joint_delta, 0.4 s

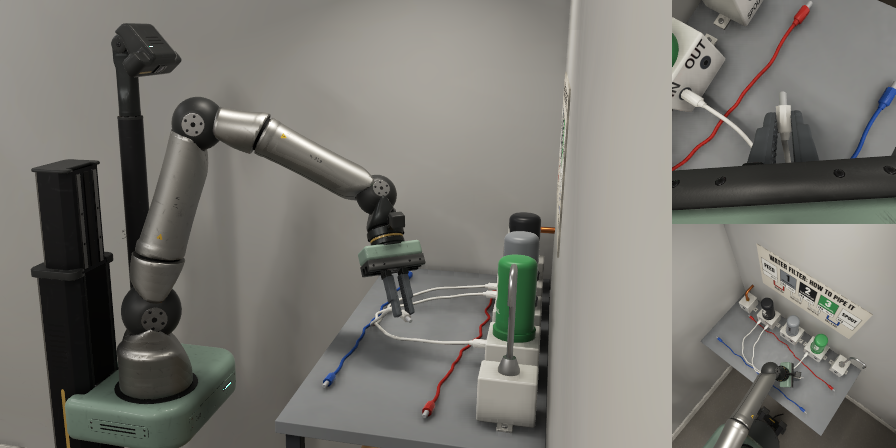R joints -35 11 -22 107 -33 53 87, 539 21 105, 33 -43 -84, -82 -57 -2, 13. Torso joints 330. Base. Camera 779 -1253 593, -27 93 -25, 96 27 0

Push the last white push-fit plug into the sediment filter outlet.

R496498553501509418337487
